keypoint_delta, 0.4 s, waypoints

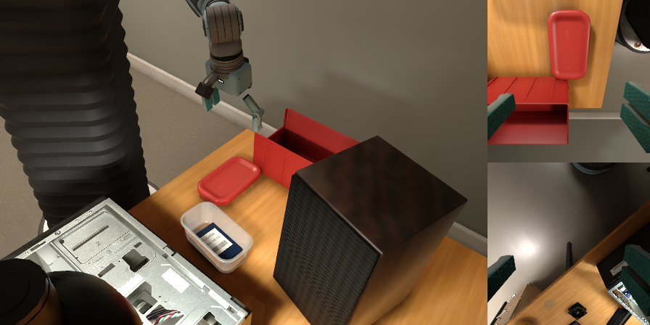R -631 332 435, 0 100 0, 100 0 9, 120. L 7 509 720, 12 98 15, -77 0 63, 120. Camera 718, 4 67 75, 100 -5 0

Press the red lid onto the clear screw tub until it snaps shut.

R499532500496500500505500501 L500532500
